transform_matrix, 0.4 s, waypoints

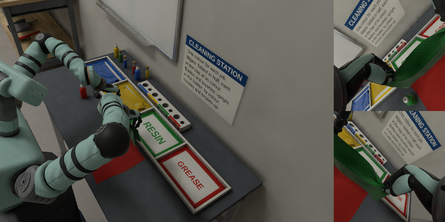R 498 -96 233, 0 0 -100, 100 -1 0, 2, tips 13 30 105, 18 44 106, 4 46 105. L 505 83 233, 0 0 -100, -100 1 0, 0, tips 11 -34 104, 18 -44 106, 3 -48 105. Base. Camera 104 -780 1066, 47 56 -68, 80 -59 7
right matrix: 0.013 1.000 0.000 0.498 1.000 -0.013 0.004 -0.096 0.004 0.000 -1.000 0.233; gripper: 0.002; thumb: 0.013 0.030 0.105; index: 0.018 0.044 0.106; middle: 0.004 0.046 0.105
left matrix: -0.014 -1.000 0.002 0.505 -1.000 0.014 -0.004 0.083 0.004 -0.002 -1.000 0.233; gripper: 0.000; thumb: 0.011 -0.034 0.104; index: 0.018 -0.044 0.106; middle: 0.003 -0.048 0.105
base: 0.000 0.000 0.000

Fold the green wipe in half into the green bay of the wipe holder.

right matrix: 0.012 1.000 0.002 0.515 1.000 -0.012 0.005 -0.097 0.005 0.002 -1.000 0.195; gripper: 0.000; thumb: 0.013 0.033 0.104; index: 0.018 0.042 0.105; middle: 0.004 0.045 0.105
left matrix: -0.014 -1.000 0.004 0.523 -1.000 0.014 -0.005 0.083 0.005 -0.004 -1.000 0.195; thumb: 0.012 -0.034 0.105; index: 0.017 -0.042 0.104
